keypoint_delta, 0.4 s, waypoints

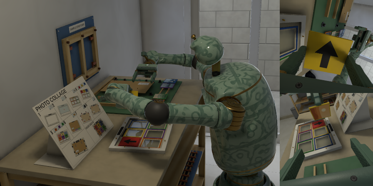R -21 614 1868, -31 34 -89, -94 0 33, 94. L -89 630 1639, 24 46 85, 13 -89 44, 79. Base. Camera 791, -2 35 94, 100 6 0

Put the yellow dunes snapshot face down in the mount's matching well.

R543480594513571540514573540 L529481512471653433457557358 B500500500
